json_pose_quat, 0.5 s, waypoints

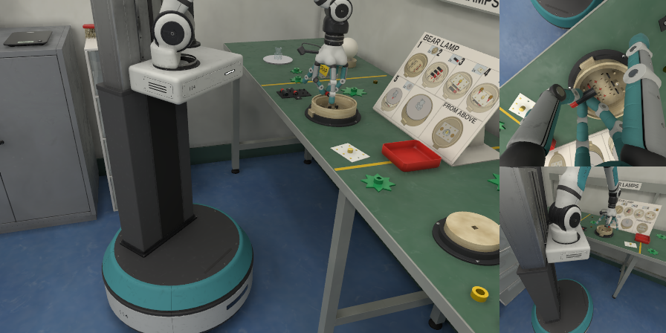R 441 294 905, 0 -5 -100, 60 80 -4, 10, tips 0 -14 146, 100 -32 140, 9 10 146, -8 10 146, -88 -29 145. Base. Camera 971 -931 1387, -48 71 -51, 82 57 2
{"arm": {"position": [0.441, 0.294, 0.905], "rotation": [0.006, 0.319, 0.948, -0.023], "gripper": 0.010, "thumb": [0.000, -0.014, 0.146], "index": [0.100, -0.032, 0.140], "middle": [0.009, 0.010, 0.146], "ring": [-0.008, 0.010, 0.146], "little": [-0.088, -0.029, 0.145]}, "base": [0.000, 0.000, 0.000]}

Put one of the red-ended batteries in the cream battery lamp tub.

{"arm": {"position": [0.437, 0.325, 0.867], "rotation": [-0.034, 0.314, 0.945, -0.087], "gripper": 0.000, "thumb": [-0.002, 0.010, 0.130], "index": [0.100, -0.032, 0.141], "middle": [0.010, -0.002, 0.141], "ring": [-0.007, -0.008, 0.137]}}
